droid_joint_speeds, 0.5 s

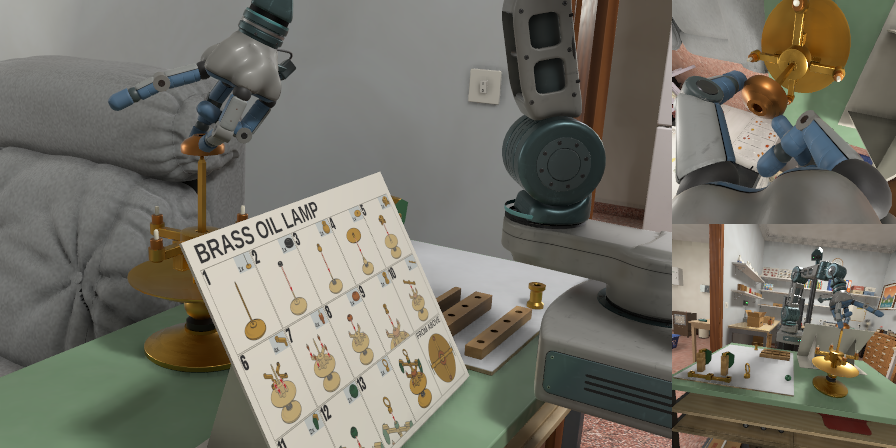R joints 4 -39 5 99 -2 52 -104, 593 252 291, 33 26 -91, -75 65 -9, 47, tips 0 -74 158, -23 0 99, 0 -8 141, -124 0 137. Torso joints 589. Base. Camera -136 1074 498, 52 -81 -26, -84 -55 4

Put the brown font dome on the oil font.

[0.01, -0.02, 0.00, 0.09, 0.02, -0.11, 0.00, 0.80, 0.000, 0.000, 0.000, 0.000, 0.000, 0.000, 0.000, 0.000, 0.000, 0.000, 0.000, 0.000, 0.000, 0.000, 0.000, 0.000]
